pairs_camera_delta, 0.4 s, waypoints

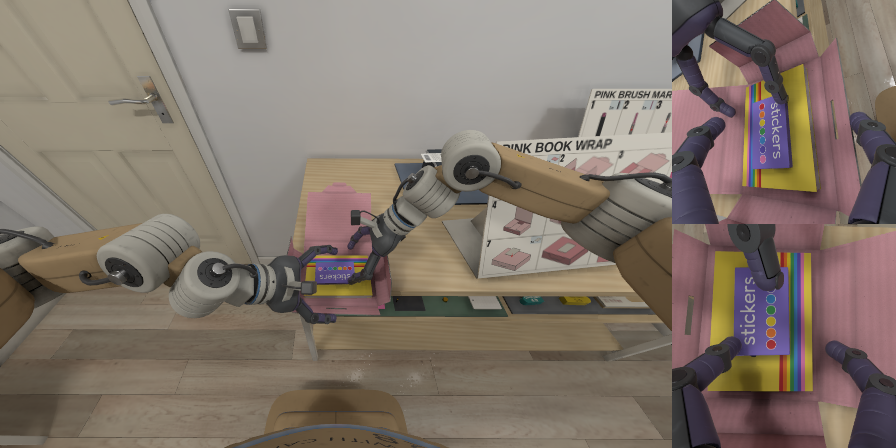R 38 86 521, -51 59 63, 3 -72 70, 78, tips 0 -48 146, 0 47 146. L -10 119 457, 68 17 71, -2 98 -22, 116, tips 0 69 145, 0 -64 147. Base. Head 0 46. Camera 469, 0 -69 -72

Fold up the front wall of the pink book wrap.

R: position x=+1 y=+3 z=+2 rotation rx=+0.4 ry=+0.1 rz=-0.4 grip=+2 thumb thumb_x=+0 thumb_y=-2 thumb_z=+1 index index_x=+0 index_y=+0 index_z=+0 | L: position x=+2 y=-16 z=+2 rotation rx=-0.1 ry=-0.2 rz=-0.1 grip=-7 thumb thumb_x=+0 thumb_y=-6 thumb_z=+1 index index_x=+0 index_y=+0 index_z=+0 | base forward=+0 left=+0 turn_left=+0.0 | head pan=+0.2 tilt=+0.0
